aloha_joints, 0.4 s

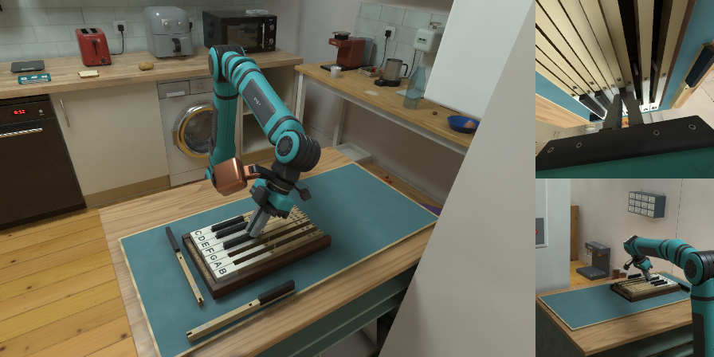R joints -2 9 91 -32 76 88, 774 -94 965, 10 -50 -86, 98 19 0, 10. Camera 1342 -302 1520, -77 33 -55, 36 93 4
[-0.027, 0.164, 1.597, -0.551, 1.323, 1.535, 0.09]

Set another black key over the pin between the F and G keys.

[-0.028, 0.166, 1.596, -0.551, 1.327, 1.543, 0.18]
